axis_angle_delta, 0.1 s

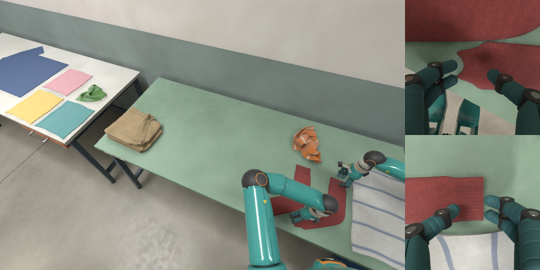R 546 -309 841, 0 0 -100, 91 -43 0, 33, tips 0 -26 145, 12 24 146, -12 25 146. L 352 -34 838, 0 1 -100, 16 -99 -1, 40, tips 0 29 145, 12 -28 146, -12 -28 146. Base. Camera 148 422 1786, 59 2 -81, 2 -100 -1

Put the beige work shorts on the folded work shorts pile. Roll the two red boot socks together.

right position: 0.0 0.1 -1.3; rotation: 0.40 -0.92 -0.01 0.2; gripper: 3.4; thumb: 0.0 0.0 0.0; index: 0.0 0.0 0.0; middle: 0.0 0.0 0.0
left position: 0.0 0.0 -1.2; rotation: -0.72 -0.70 -0.02 0.2; gripper: 4.0; thumb: 0.0 0.0 0.0; index: 0.0 0.0 0.0; middle: 0.0 0.0 0.0
base: 0.0 0.0 0.0
